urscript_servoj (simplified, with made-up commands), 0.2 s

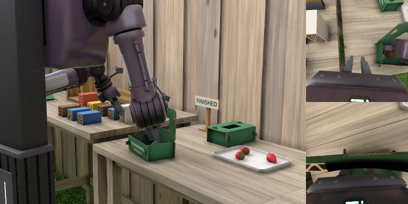R joints 5 15 -46 101 1 -80 69, 431 -36 46, 33 -1 -95, -36 -93 -11, 39. L joints -22 -9 1 125 -23 -74 -5, 425 138 131, 46 -20 -87, -40 -92 1, 22. Torso joints 815. Base. Camera -759 -1068 480, 74 65 -18, 66 -75 0
right: servoj([0.0863, 0.2704, -0.7972, 1.7589, 0.0208, -1.4026, 1.1981])
right: rq_move(165)
left: servoj([-0.3871, -0.1623, 0.0101, 2.1758, -0.4063, -1.2985, -0.0954])
left: rq_move(203)
set_torso([0.815])
set_base([0.000, 0.000, 0.0000])

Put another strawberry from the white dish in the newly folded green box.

right: servoj([0.0632, 0.2727, -0.7538, 1.8757, 0.0049, -1.5008, 1.1657])
